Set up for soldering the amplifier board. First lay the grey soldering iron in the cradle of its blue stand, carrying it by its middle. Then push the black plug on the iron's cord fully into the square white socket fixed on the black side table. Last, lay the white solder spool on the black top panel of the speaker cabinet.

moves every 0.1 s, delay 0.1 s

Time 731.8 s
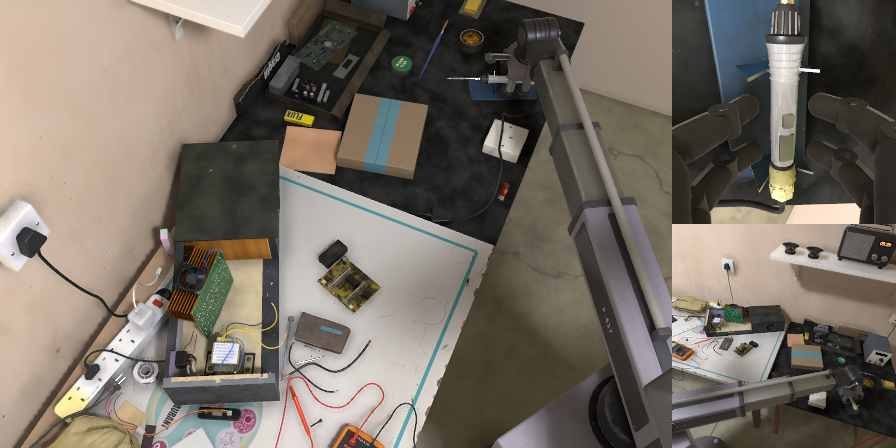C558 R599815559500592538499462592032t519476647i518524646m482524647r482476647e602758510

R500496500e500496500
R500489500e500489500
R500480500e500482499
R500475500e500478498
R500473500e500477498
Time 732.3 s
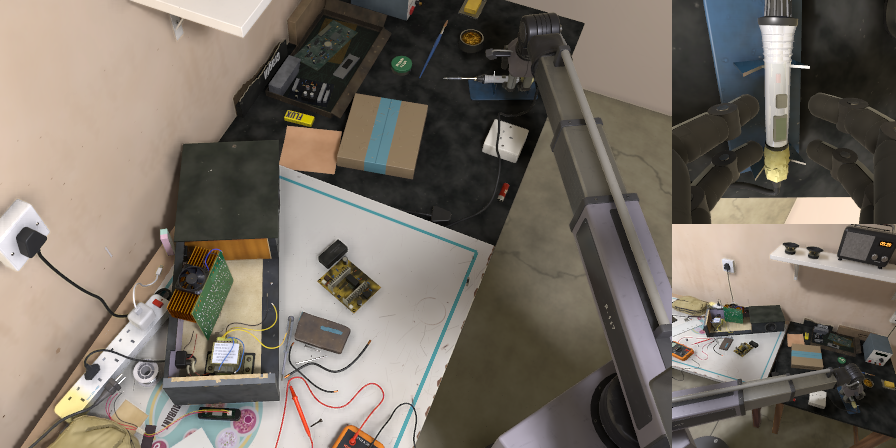C558 R599811559500592538499462592032t519476647i518524646m482524647r482476647e602754510

R500475500e500478499
R500480500e500479502
R500489500e500488502
hold
hold
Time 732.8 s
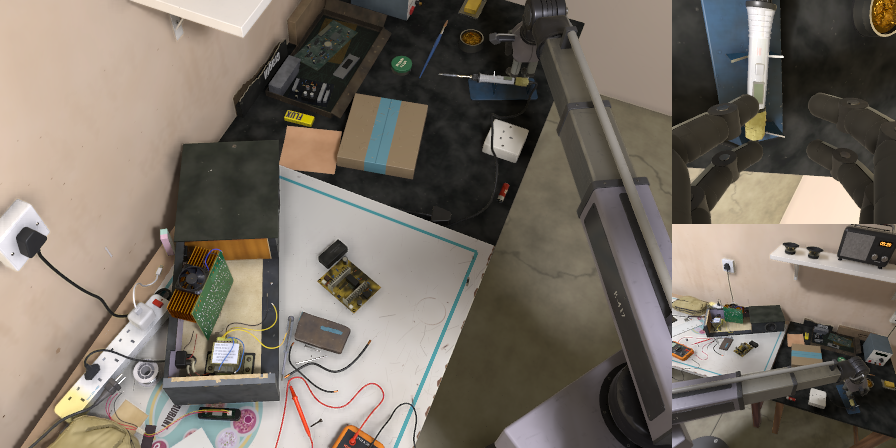C558 R599800559500592538499462592032t519476647i518524646m482524647r482476647e601743510

hold
hold
R494500501500502500500
R487500501500504500500
R482500501500506500500
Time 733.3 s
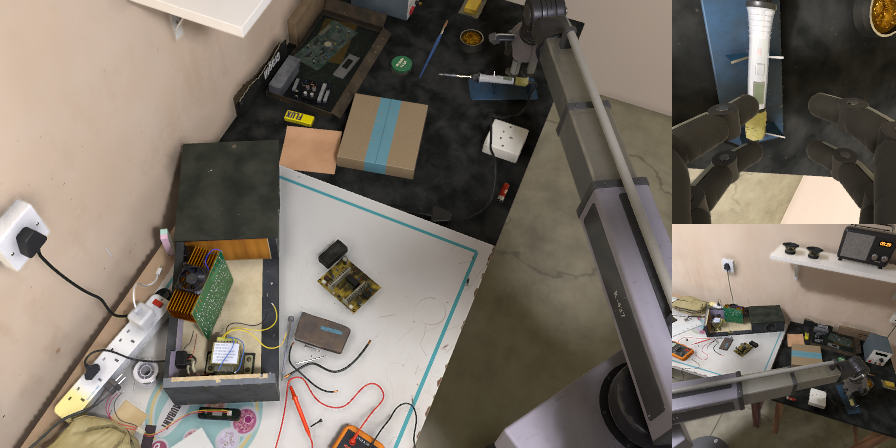C558 R598800559501592538500462592032t519476647i518524646m482524647r482476647e600743510

R481500501500507501500
R484500501500506501500
R490500500500504500500
R494500500
hold
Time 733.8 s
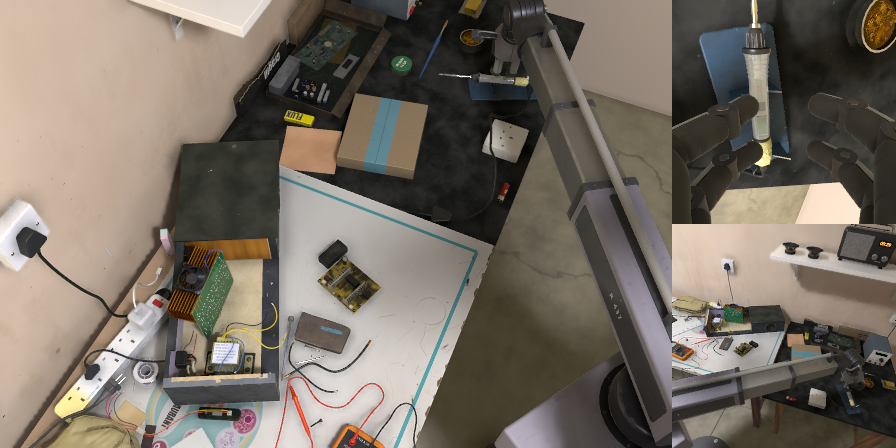C558 R590800559504593538510462592032t519476647i518524646m482524647r482476647e592743511

hold
hold
R500502500
R500509500e501509500
R500517500e501517500
R500524500e501521502
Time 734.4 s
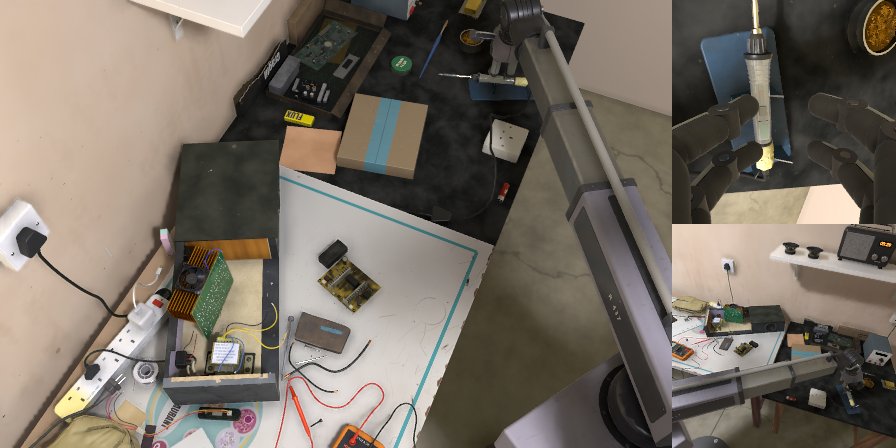C558 R590802559504593538510462592032t519476647i518524646m482524647r482476647e591745511

R500527500e501522503
R500527500e501522502
R500523500e500522499
R500515500e500517497
hold
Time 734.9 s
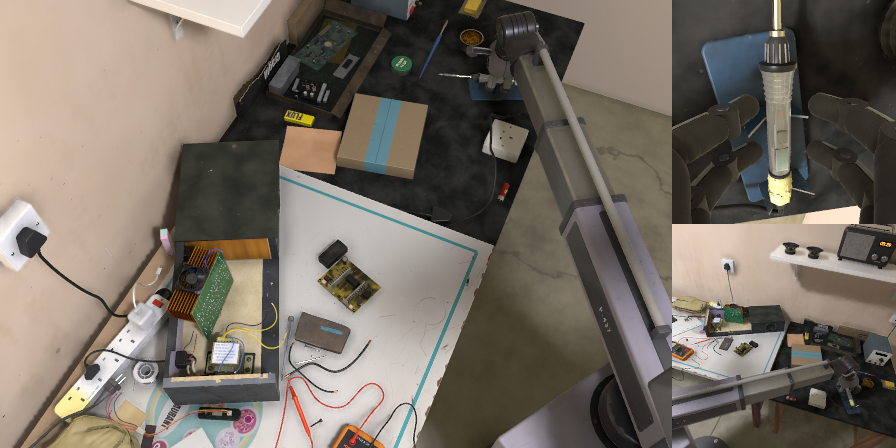C558 R590814559504593537510463592032t519476647i518524646m482524647r482476647e591757511

R500500500
hold
hold
Rt500502500i500498500m500497500r500502500
Rt500505500i500495500m500494500r500505500
Rt500505500
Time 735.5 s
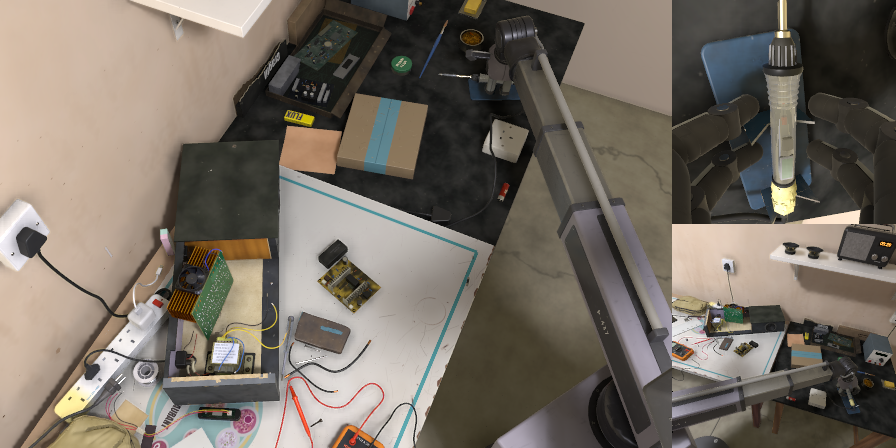C558 R590816559504592538510462592031t519477647i518524646m482524647r482476647e591759511

Rt500505500i500495500m500494500r500505500
Rt500505500i500495500m500494500r500505500
Rt500505500i500495500m500494500r500505500
Rt500505500i500495500m500494500r500505500
Rt500501500i500499500m500498499r500501500
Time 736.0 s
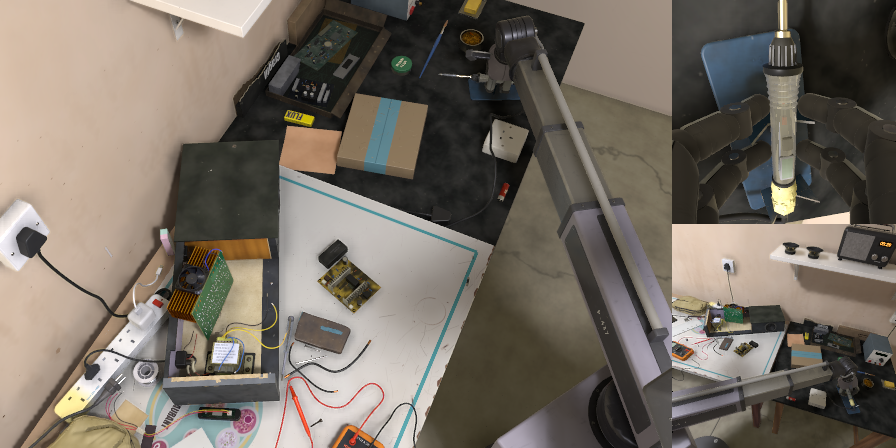C558 R590816559504592538510462592016t519484647i518517647m482516647r482483647e591759511

Rt500507497i500491496m500489495r500510496
Rt500514494i500481492m500479490r500520491
Rt500519491i500474488m500473486r500527487
Ri500476488r500526487
hold
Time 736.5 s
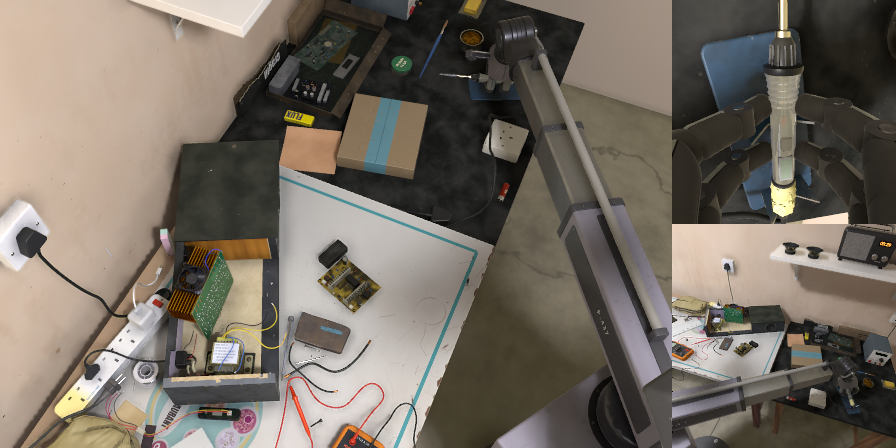C558 R590816559504592538510462592012t519486647i518514646m482513646r482485646e591759511

hold
R500498500
R500493500e500493500
R500486500e500486500
R500482500e500483500
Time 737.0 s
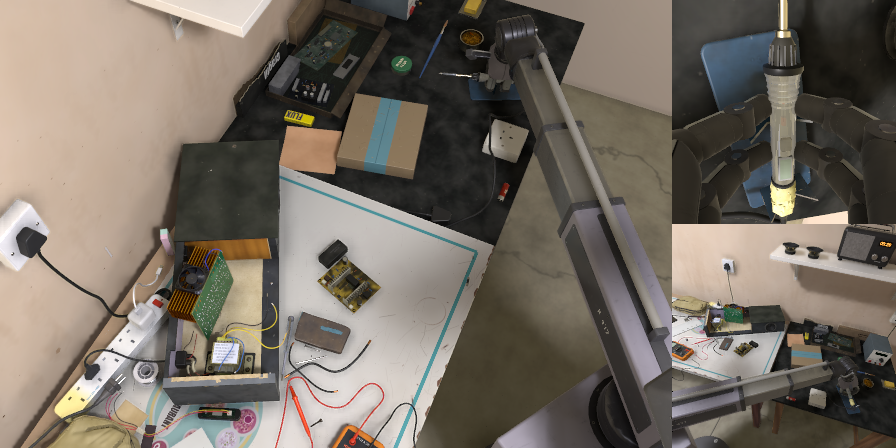C558 R590814559504593538510462592012t519486646i518514646m482513646r482485646e591758511

R500485500e500486500
hold
hold
hold
R501500500
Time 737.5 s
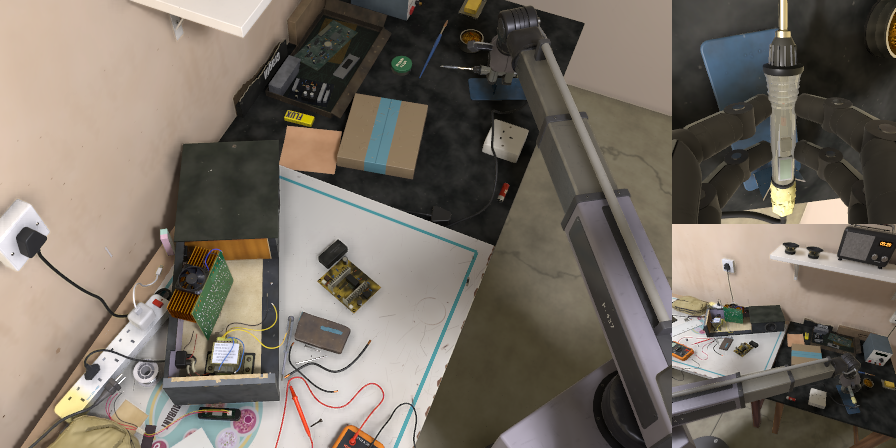C558 R590809559504593538510462592012t519486646i518514646m482513646r482485646e591752511

R507499499501498500500
R513498499502496500500
R518497498503494500500
R520497498503494500500
R518498498502495500500t500518491i500477489m500475488
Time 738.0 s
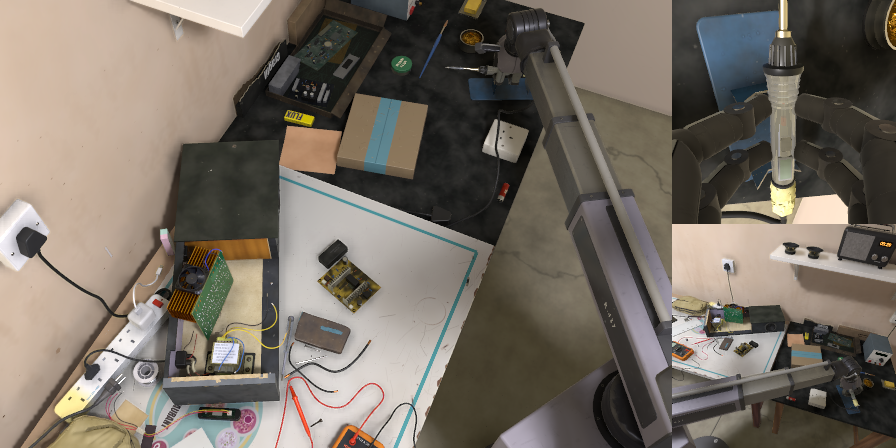C558 R594808559502591541505459591012t519486646i518514646m482513646r482485646e596752509

R512498499501496500500
R506499500501498499500
hold
hold
hold
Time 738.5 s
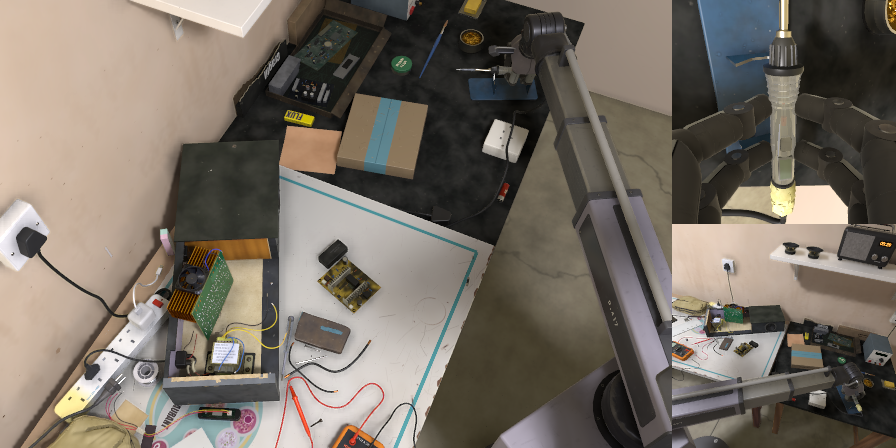C558 R600808558500590543500457590012t519486646i518514646m482513646r482485646e602752507

R500502499
R500508500e501509499
R500515500e501515500
R500517500e501517500
R500511500e501511500
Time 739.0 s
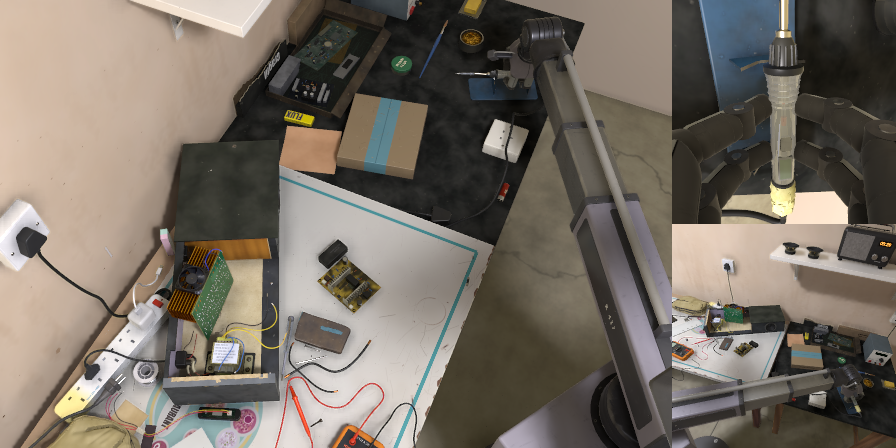C558 R600812558500590543500457590012t519486646i518514646m482513646r482485646e602755507

hold
hold
hold
hold
R501500500
R502500500
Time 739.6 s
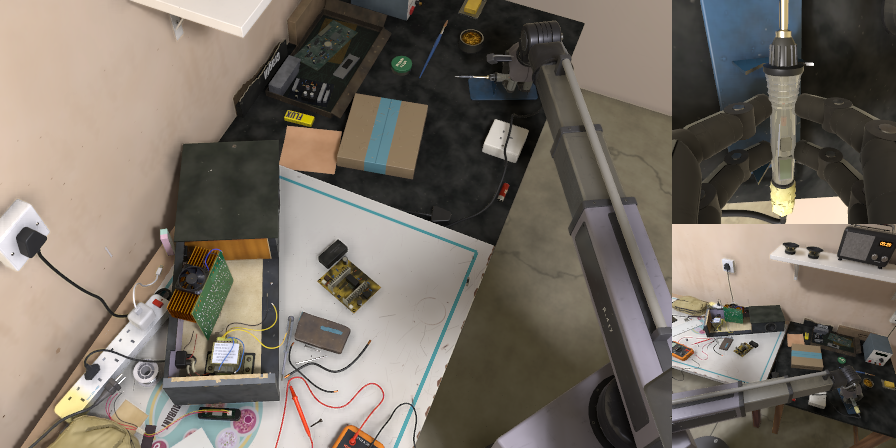C558 R600814558500590543500457590012t519486646i518514646m482513646r482485646e602758507

hold
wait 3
R500501500
R500502500
R500503500
R500504500
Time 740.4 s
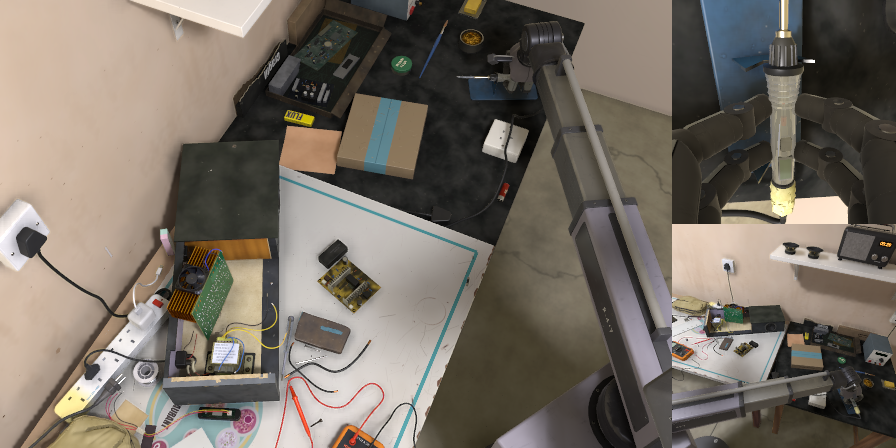C558 R600814558500590543500457590012t519486646i518514646m482513646r482485646e603759507

R500504500
R500504500
R500499500e500499500
hold
hold
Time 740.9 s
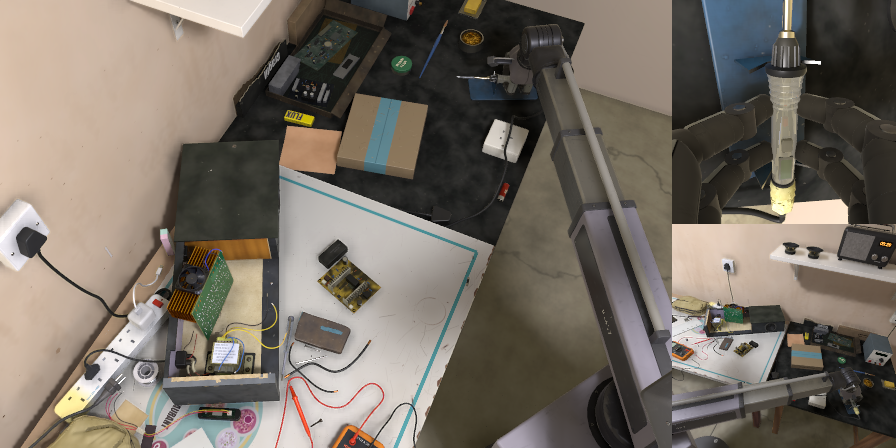C558 R601815558500590543500457590012t519487646i518515646m482513646r482485646e603760507

hold
hold
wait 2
Rt500510496i500486495m500486495r500515494
Rt500501500i500498500m500498500r500502500
Rt500499500i500501500m500501500r500499500
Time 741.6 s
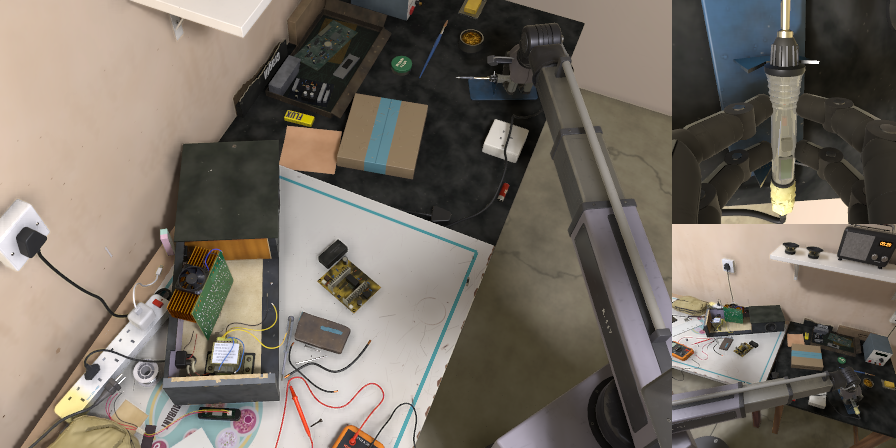C558 R601815558500590543500457590013t519486646i518515646m482514647r482485646e603760507

Rt500499500i500501500r500499500
Rt500499499i500502499m500502499r500499499
Rt500498499i500502499m500502499r500498499
Rt500492500i500508500m500508500r500493499
hold
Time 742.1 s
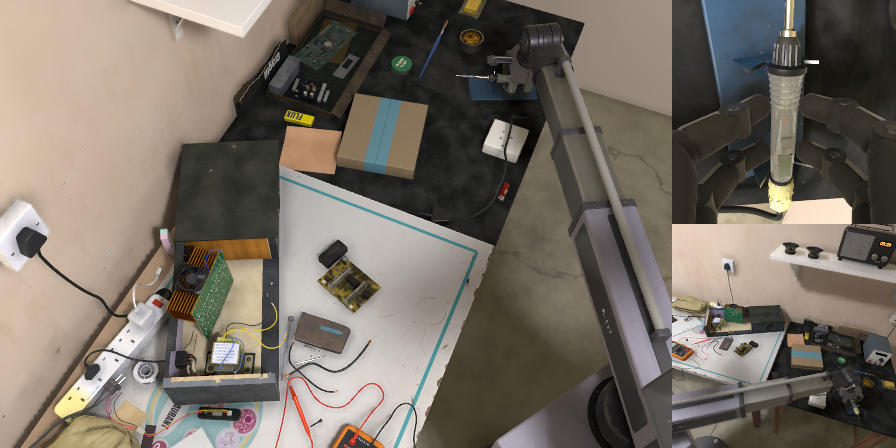C558 R601815558500590543500457590019t519483646i518519646m482517646r482482646e603760507

Ri500505501
Ri500501500
Rm500501500
Ri500499500r500500501
hold
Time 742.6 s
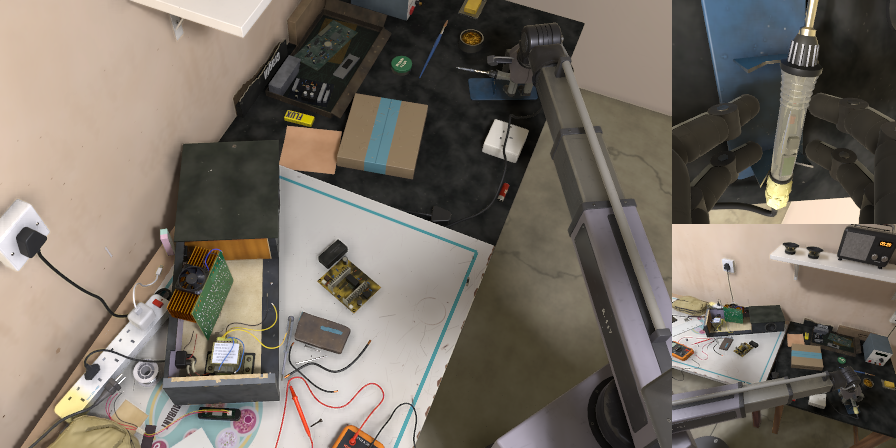C558 R601815558500590543500457590032t519476646i518524646m482523647r482476646e603760507

hold
hold
hold
hold
hold
Rt500497500i500503500m500503500r500498500
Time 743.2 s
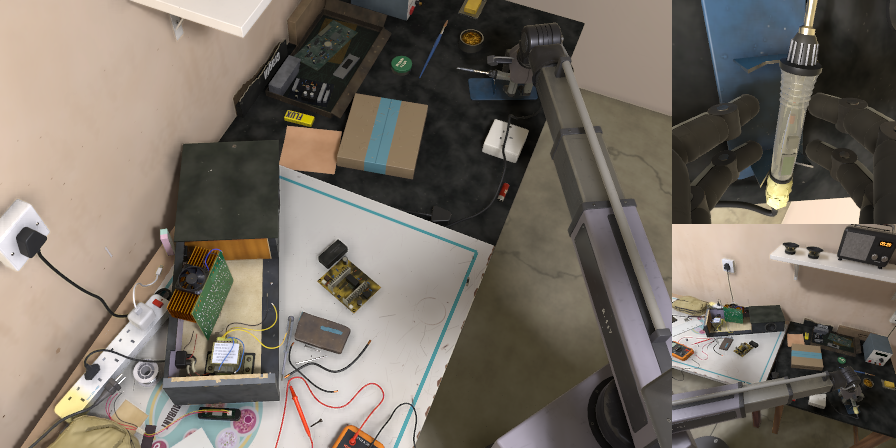C558 R601815558500590543500457590031t519476646i518524646m482524647r482476647e603760507

Rt500495500i500505500m500505500r500495500
Rt500495500m500505500
hold
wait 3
R500498500
R500492500e500492500
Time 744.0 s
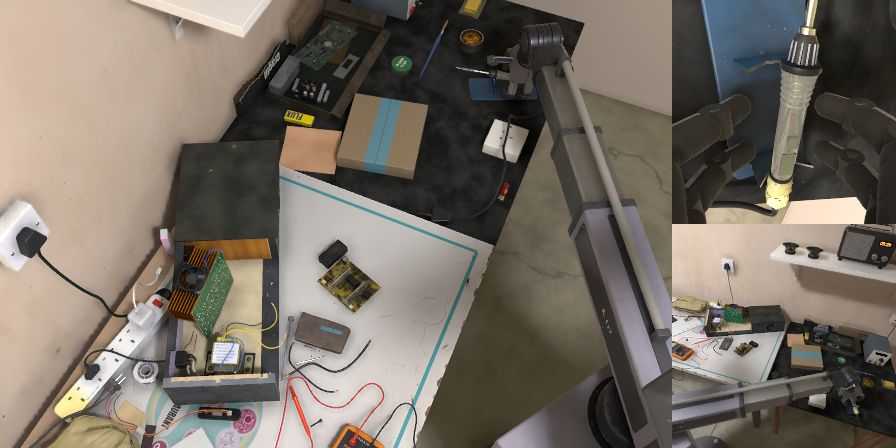C558 R601815558500590543500457590042t519471646i518529646m482529647r482471647e603760507

R500483500e500484500
R500475500e500478498
R500472500e500477496
R500472500e500478497
R500473500e500478498
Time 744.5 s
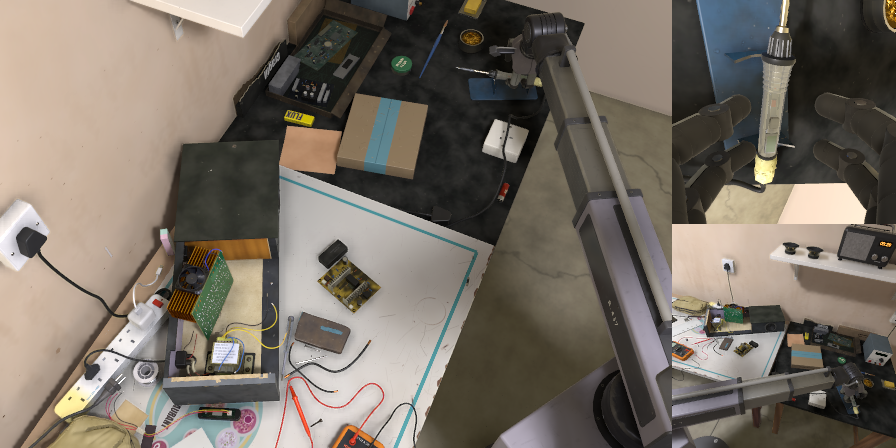C558 R601806558500590544500456590042t519471646i518529646m482529647r482471647e603751506

R500476500e500479501
R500482500e500480504
hold
hold
R500501500
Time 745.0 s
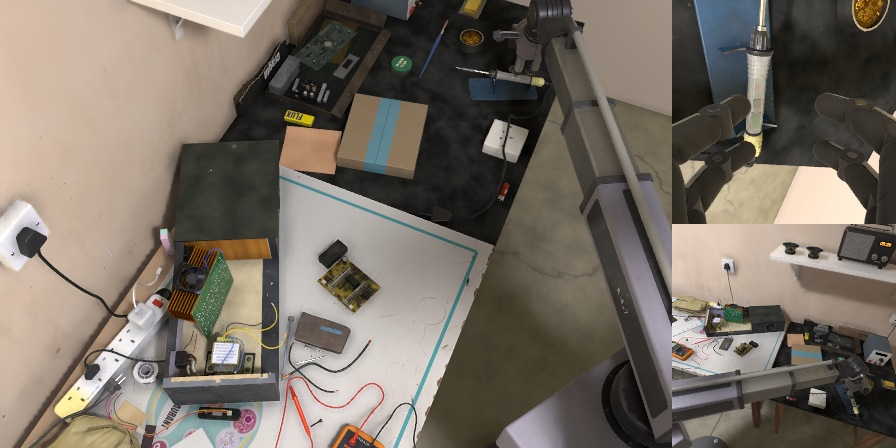C558 R601796558500590543500457590042t519471646i518529646m482529647r482471647e603741507

hold
hold
R493500494499497499500t500497500i500504500m500504500r500497500
R485501487498494498500t500493500i500507500m500507500r500493500
R477503479497492496500
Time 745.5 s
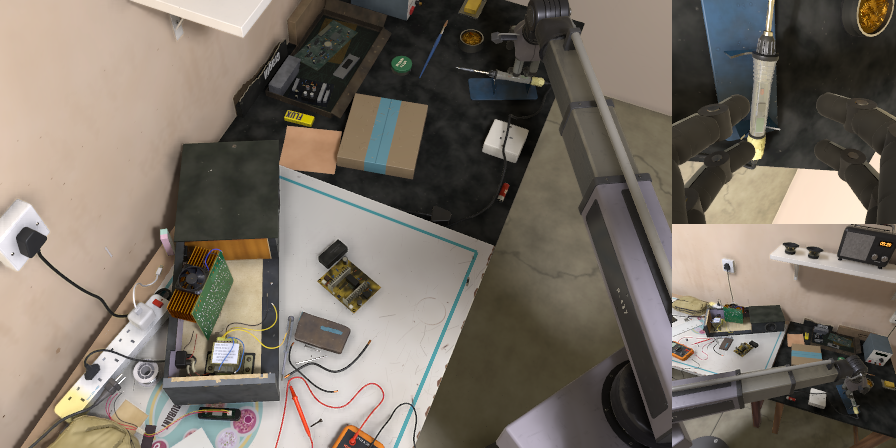C558 R598797557500591542497458591045t519469646i518531646m482531647r482469647e602741506

R472504473495489495500
R468504467494487495500
R468504465495486495500
R468504462494485495500
R469504462494485495500
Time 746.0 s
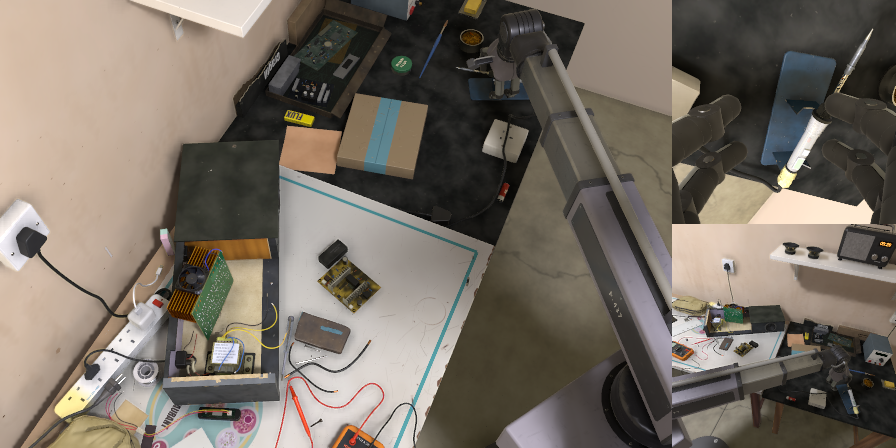C558 R583799540500594534472467590055t519464646i518535646m482536647r482464647e589741496

R471504461494485495500
R472504460494485495500
R474503460494484496500
R475503458494484497500
R476503456493484497500
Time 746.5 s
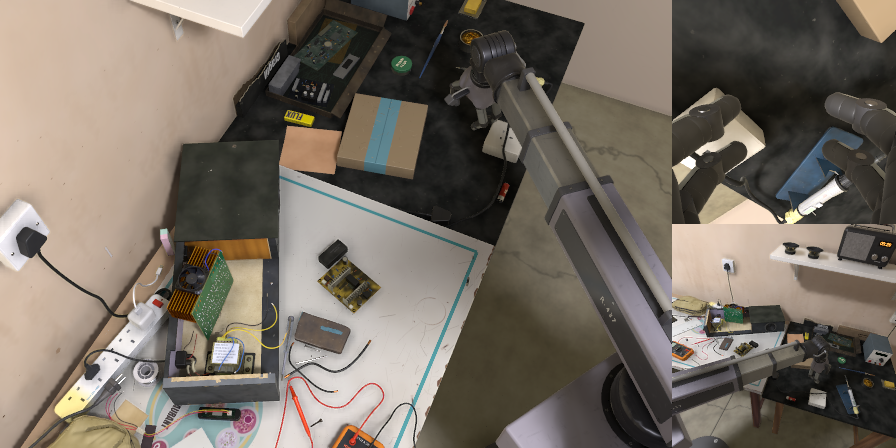C558 R567801517500597524444480581055t519464646i518535646m482536647r482464647e575741481

R479502457493484497500
R480502455494484498500
R481502454494484498500
R483502453494484498500
R485502454494484498500
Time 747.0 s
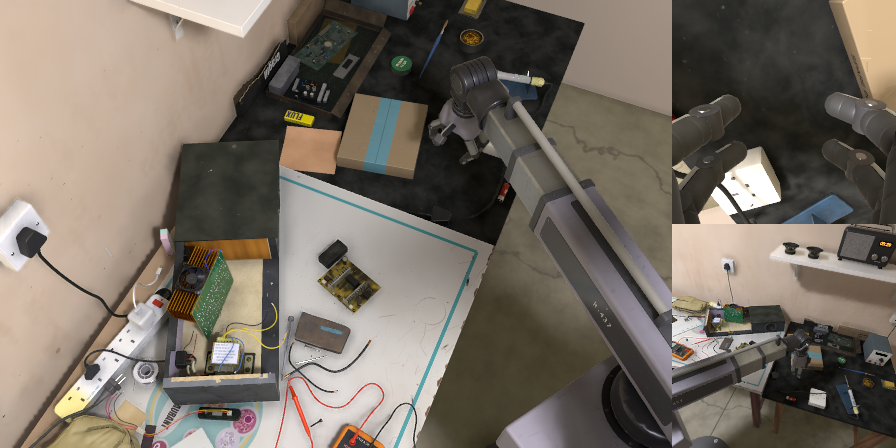C558 R556802492500599513422492562055t519464646i518535646m482536647r482464647e567741463

R487501454494485499500
R488501453494485499500
R490501458494487500500
R493500467495489500500
R496500476497492500500
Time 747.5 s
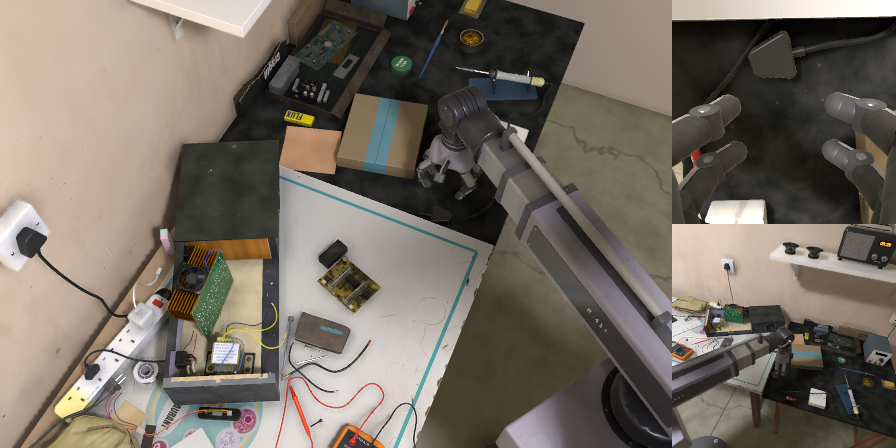C558 R550802468500600503408499539055t519464646i518535646m482536647r482464647e562741446

R497500483498495500500
R499500491499497500500
hold
R500500501
hold
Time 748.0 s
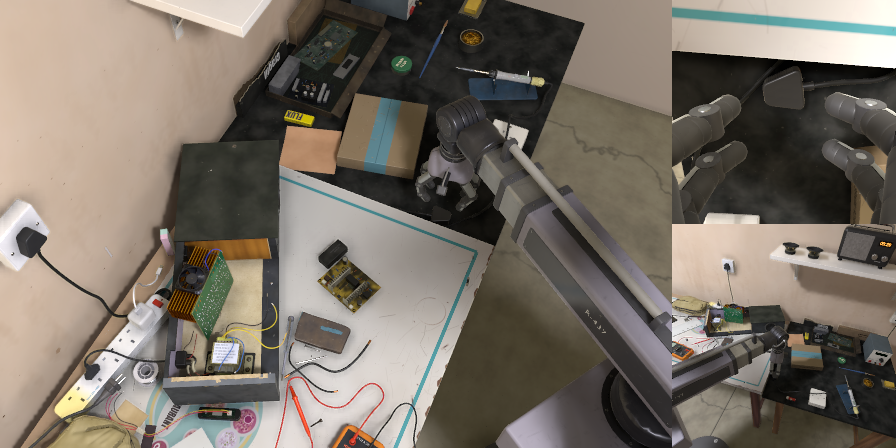C558 R549802462500600501405500532055t519464646i518535646m482536647r482464647e561741440

hold
hold
R500502500
R500508500e500508501
R500517500e500516501
R500524500e500521501
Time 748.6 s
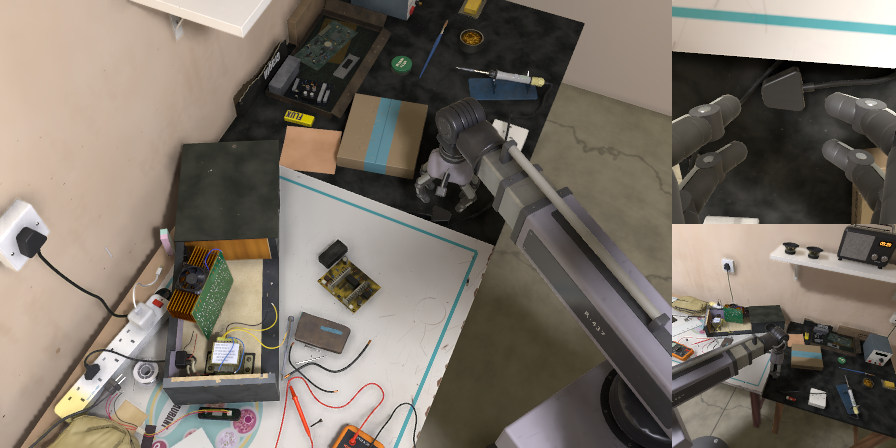C558 R549805462500600500405500533055t519464646i518535646m482536647r482464647e561742440

R500528500e500523501
R500529500e500523501
R500528500e500522501
R500527500e500522501
R500522500e500522501
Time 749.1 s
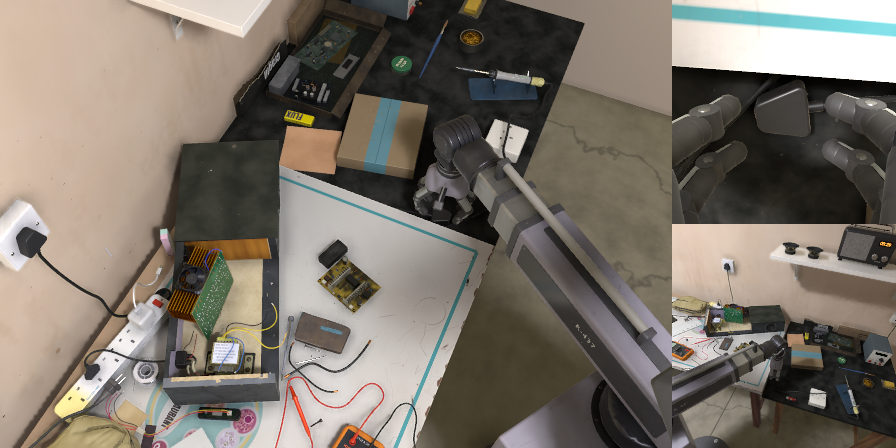C558 R549817462500600500405500533055t519464646i518535646m482536647r482464647e561754440

R500513500e500513501
hold
hold
hold
hold
Rt500501500i500499500m500498500r500502500
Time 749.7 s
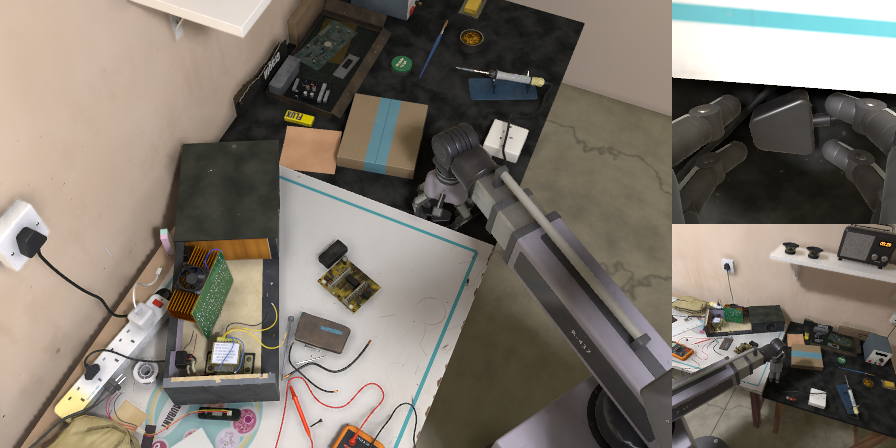C558 R549822462500600500405500533055t519464646i518535646m482536647r482464647e561760440

Rt500505500i500495500m500495500r500505500
Rm500495500r500505500
Rt500505500i500495500m500495500r500506500
Rt500505500i500495500m500495500r500506500
Rt500505500i500495500m500495500r500506500
Rt500505500i500495500m500495500r500506500
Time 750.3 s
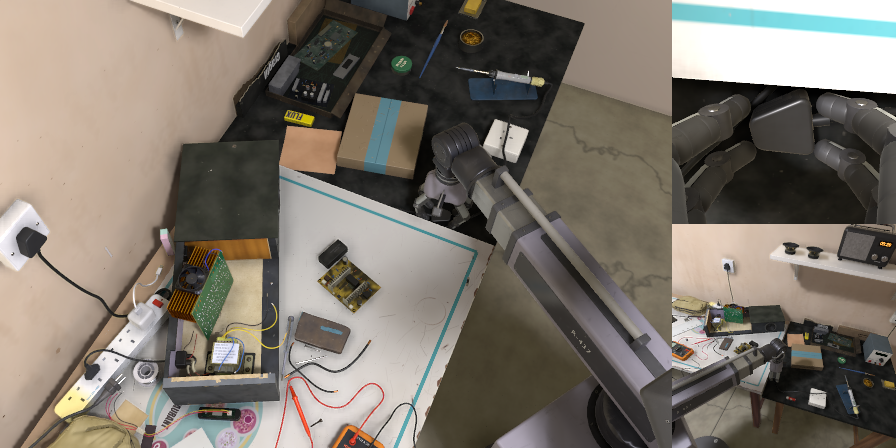C558 R549822462500600500405500533041t519472646i518529646m482529647r482472647e561760440

Rt500505500i500495500m500495500r500506500
Rt500504500i500496500m500495500r500506500
Rt500499500i500499500m500500499r500506500
Rt500499500i500501500r500506500
Rr500506500
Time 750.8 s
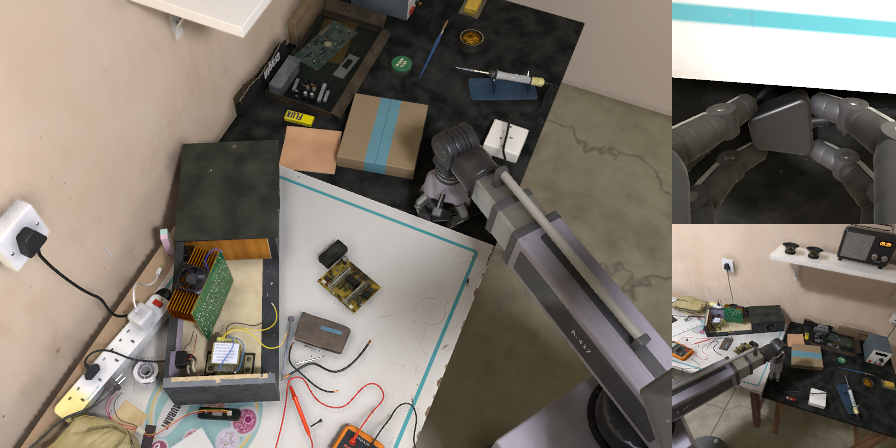C558 R549822462500600500405500533034t519475647i518525647m482526647r482480647e561760440

Rr500507499
Rm500501500r500507499
Rr500507499
Rr500507499
Rr500507499
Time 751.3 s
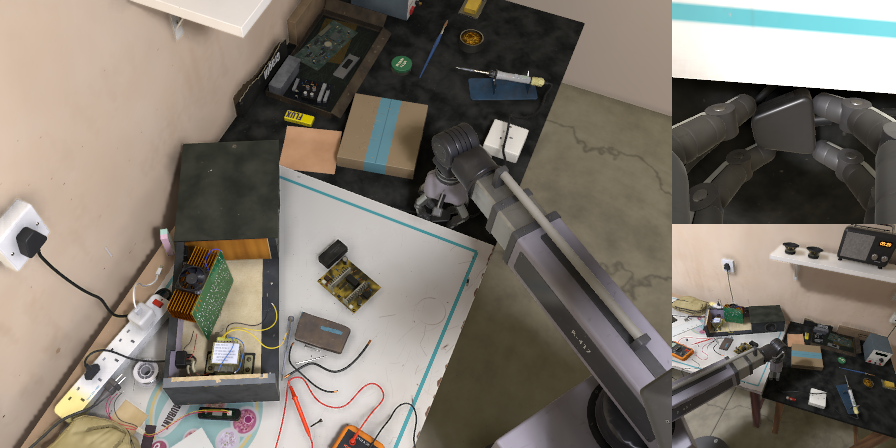C558 R549822462500600500405500533036t519474647i518527647m482528646r482486647e561760440

Rr500507499
Rr500507499
Rt500501500r500504499
Rt500512497i500483495m500484496r500516492
Rt500524491i500466486m500467487r500531480
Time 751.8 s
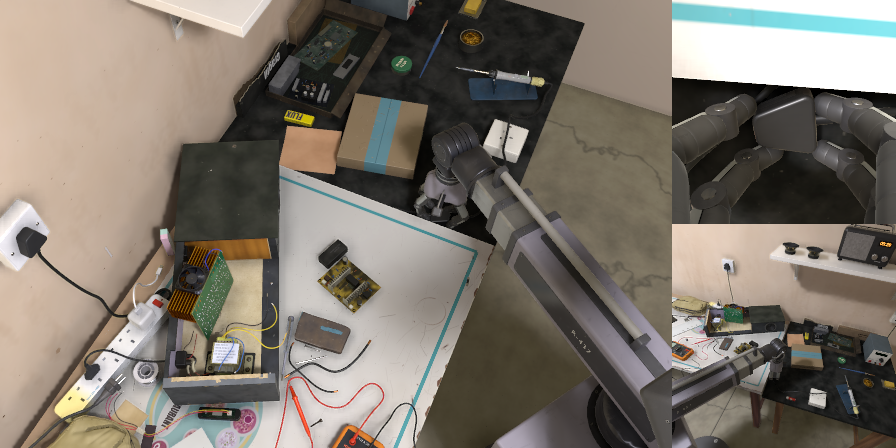C558 R549822462500600500405500533036t519475647i518527647m482528646r482492647e561760440

Rt500524489i500464483m500466485r500531479
Rt499525489i500467485m500471488r500521487
Rt499527488m500476490r500505498
Rr500504499
Rr500504499
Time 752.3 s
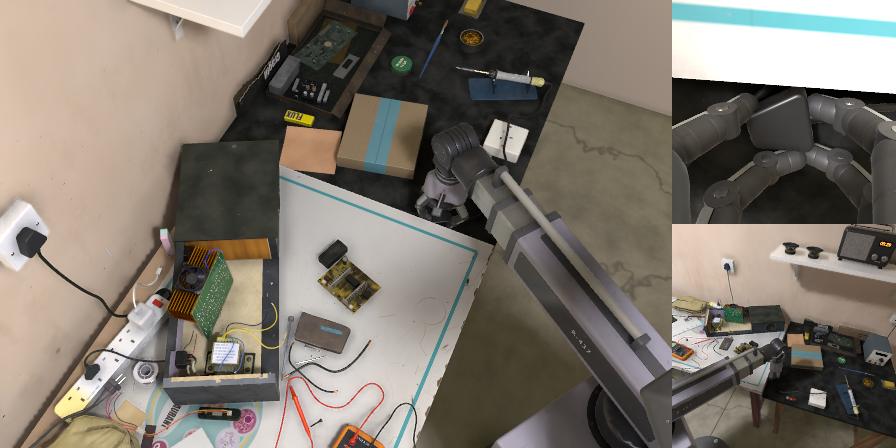C558 R549822462500600500405500533029t520476646i518521645m482519644r482508639e561760440

hold
hold
R500497500r500503499
R500494500e500494501
R500493500t498527487r500502500e500493501
hold
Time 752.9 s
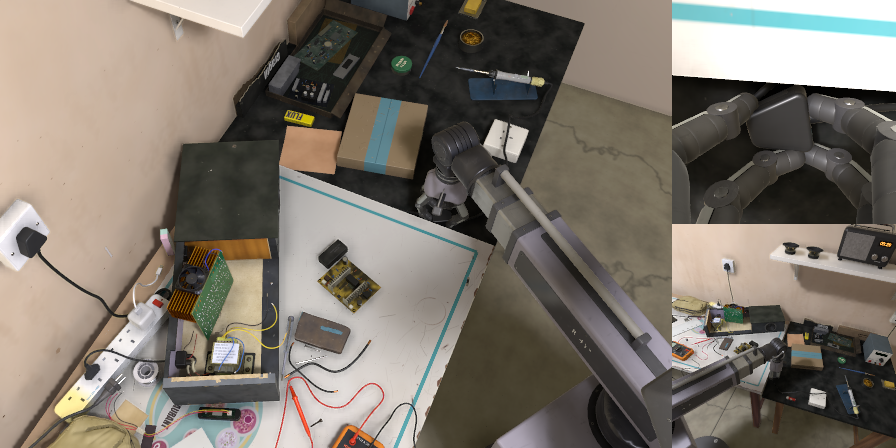C558 R549821462500600500405500533029t520476646i518521645m482518644r482507640e561759440

Rt499525490i500470486m500473487r500518488
R500500500t499526489i500468484m500471485r500520486
Rt499529486i500464480m500467481r500523482
Rt499532484i500460476m500463478r500526479
R500499500t499533483i500459474m500461476r500527477
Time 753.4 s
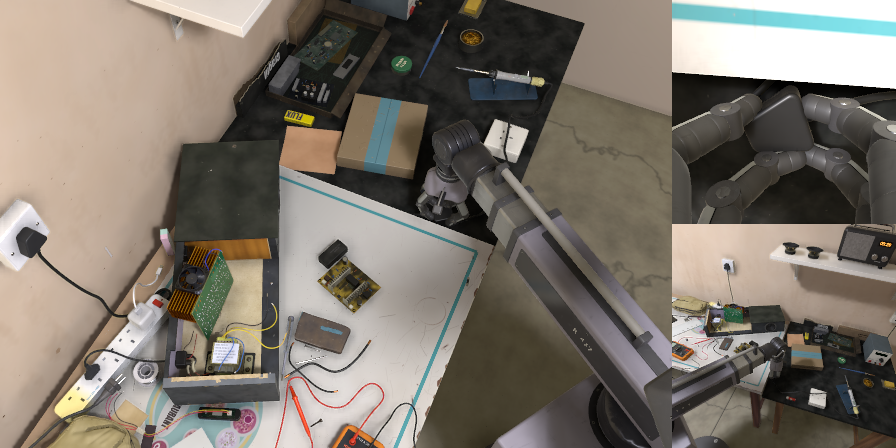C558 R549820462500600500405500533023t519479645i518518645m482517644r482508639e561758440

R500499505t499533483
R501500511
R502500516
R502500516
R501500514
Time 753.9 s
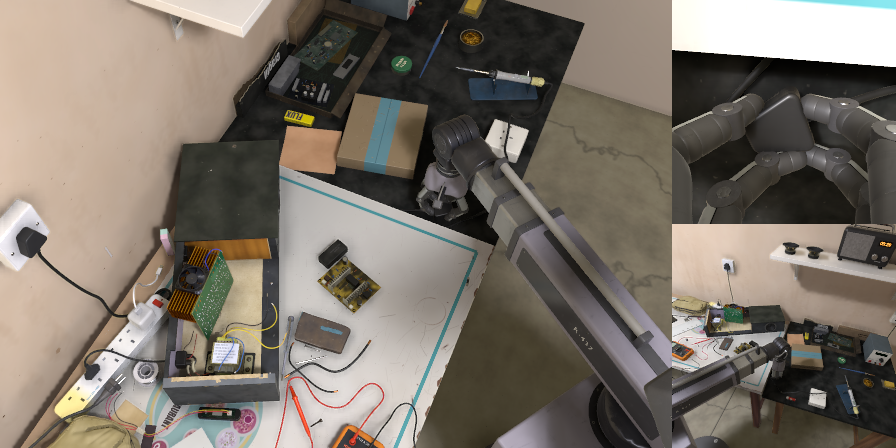C558 R549819466500600500405500533022t519480645i518518645m482517644r482509639e561758444

R501500510
R501500505
hold
hold
R500501500
R500504500
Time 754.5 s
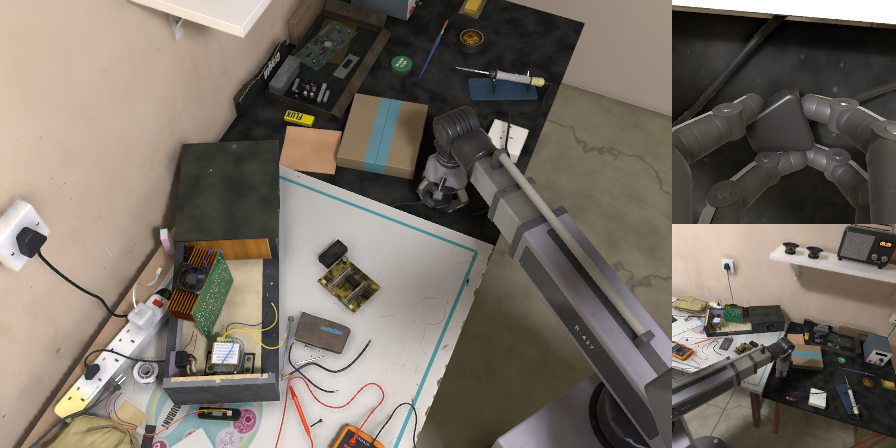C558 R550819471500600500405500533022t519480645i518518645m482517644r482509639e561758448

R500507500e500507501
R500508500e500508501
hold
hold
hold
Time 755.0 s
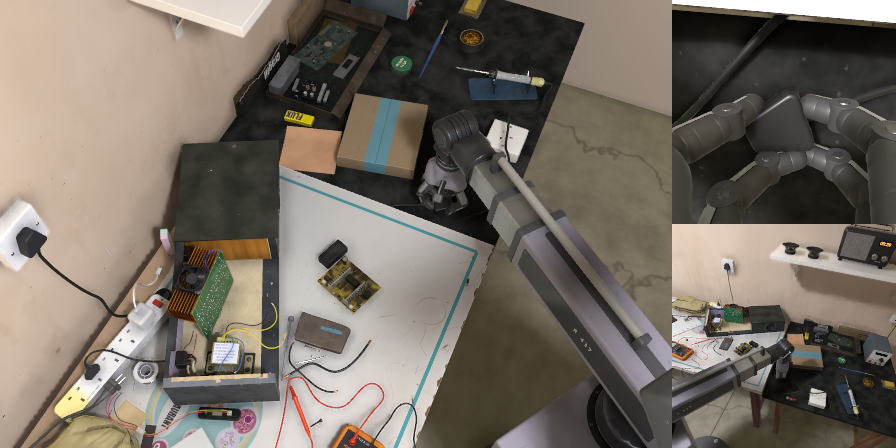C558 R550822471500600500405500533021t519480645i518518645m482517644r482509639e561761448

hold
Ri500460475m500462477r500526478
Rt499521491i500473486m500474488r500510492
Rt499499499i500499498m500500499r500478505
Rt499486501i500517501m500517502r500457507
Rt499485501i500521502m500519502r500454507
Rt499487500i500525503m500518502r500454505
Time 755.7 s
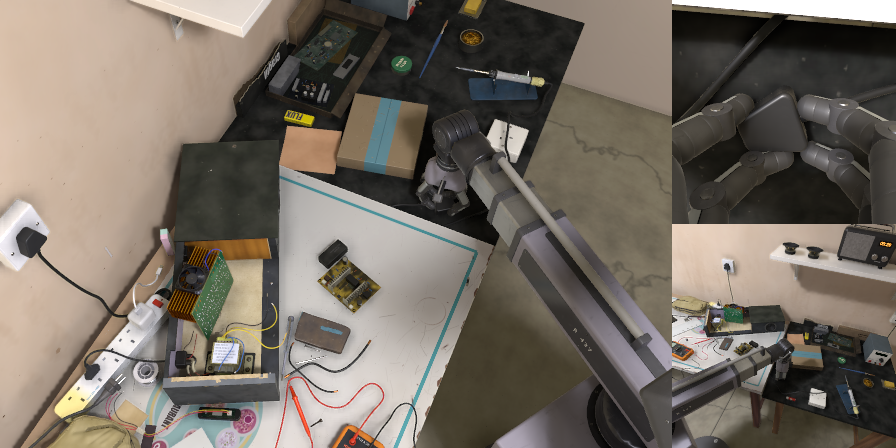C558 R550822471500600500405500533032t519471646i518519644m482524645r482490643e561760448

Rt499494501i500520502m500508501r500474501
Rt500500501i500514500r500496500
Rt500502500i500511500r500506501
hold
Ri500507501m500497500
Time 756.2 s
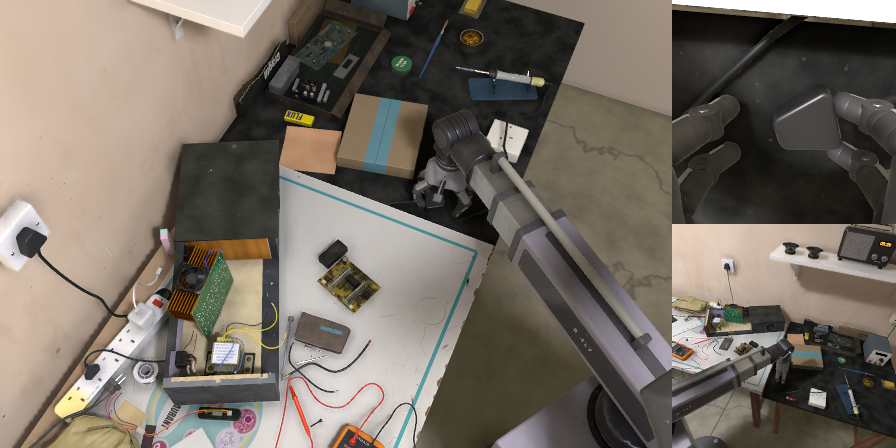C558 R550822471500600500405500532060t518463647i518540646m482539647r482461646e561761448

Ri500505501r500502500
Rm500496500
Ri500512500m500495499
Ri500517499
Ri500520499
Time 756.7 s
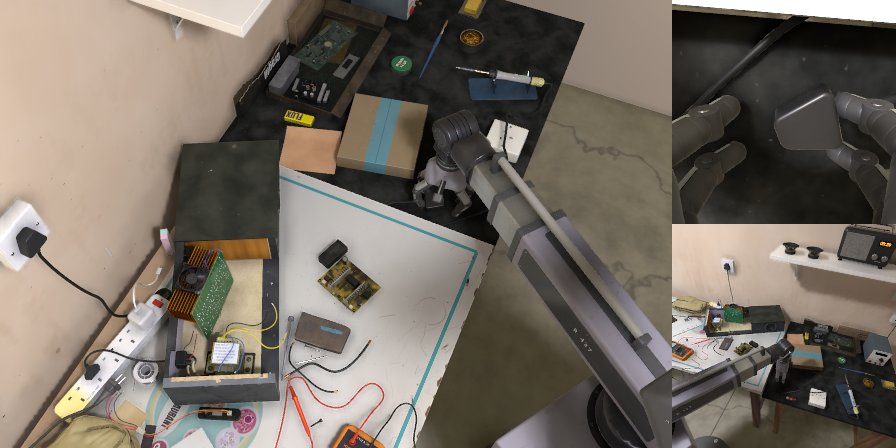C558 R550822471500600500405500532062t518464646i518542647m482539647r482464647e561761448

Ri500520498
Ri500520497
Ri500519496
hold
hold
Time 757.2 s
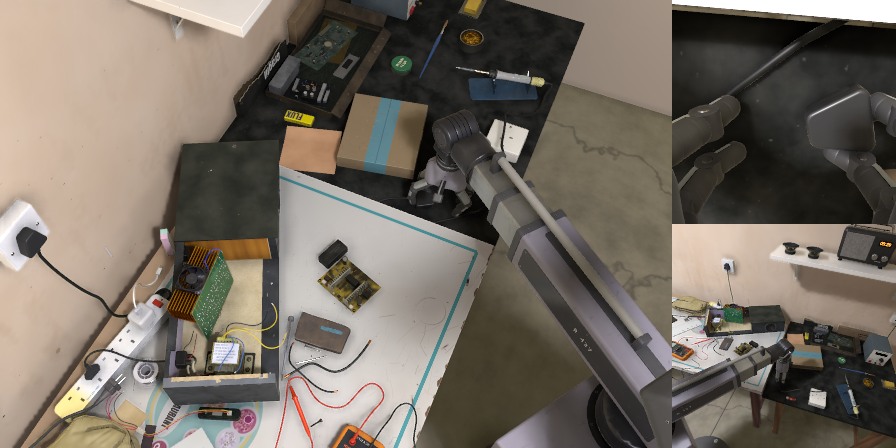C558 R550822471500600500405500532084t518464646i518563645m482536646r482464647e561761448

hold
hold
Rt500512500i500498503r500510500
Rt500518502i500496503r500510502
Rt500518501i500480503r500510502
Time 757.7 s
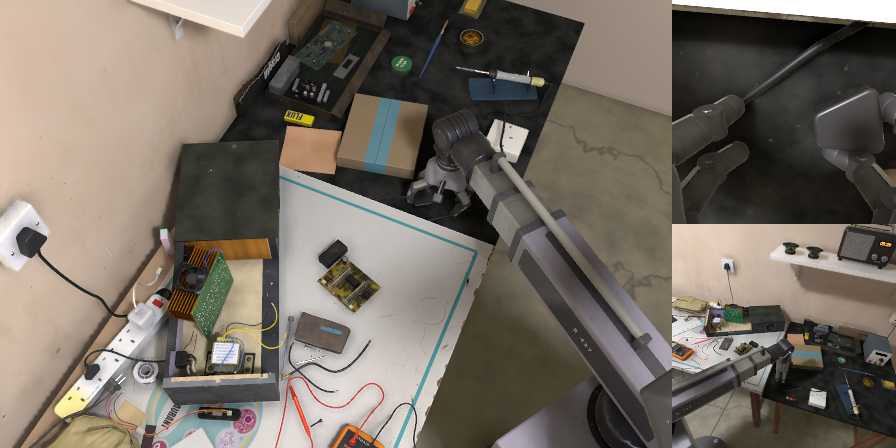C558 R550822471500600500405500532079t518470647i518566645m482535646r482468647e561761448

Rt500517499i500482501m501500500r500510501
Ri499488500m502503500r500513499
Ri498497500m504507501r500513499
R498501501i497499500m504508501r500511498
Ri496498500m504507501
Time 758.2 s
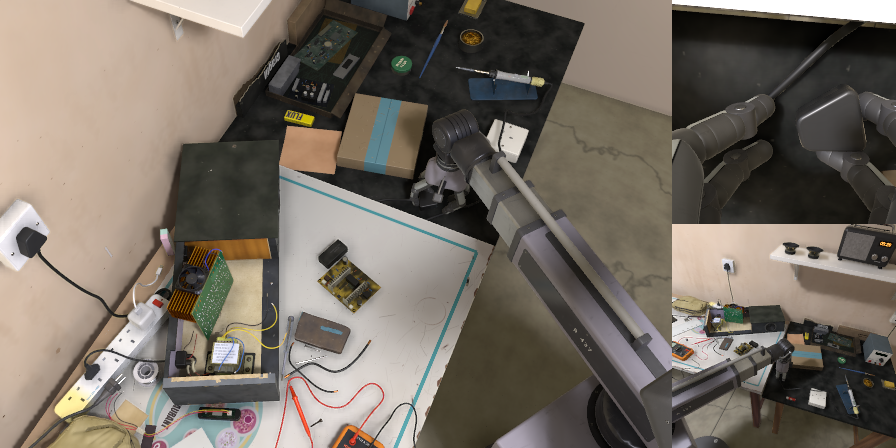C558 R550822471501600500405501532052t518487647i518555646m482532646r482485648e561761449

hold
hold
R500499500
R500496500
R500494500
hold
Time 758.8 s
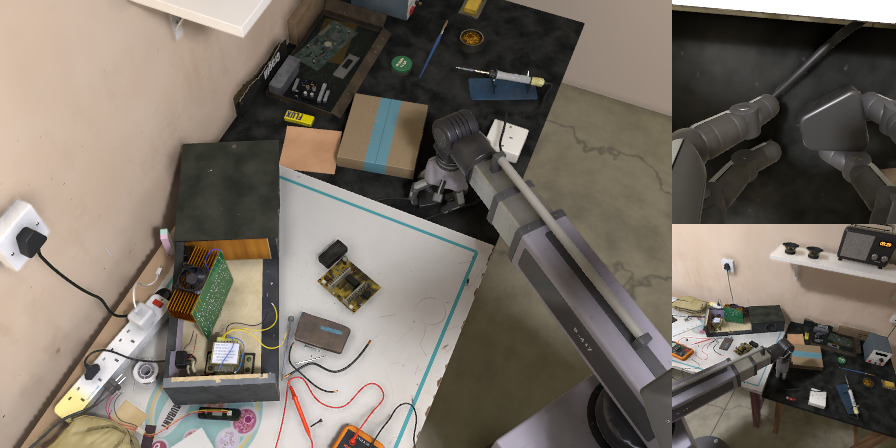C558 R550821471500600500405500532051t518490647i518556646m482533646r482490646e561760448

hold
hold
Ri500482501m500489501
Ri500480501
Ri500484500m501494501
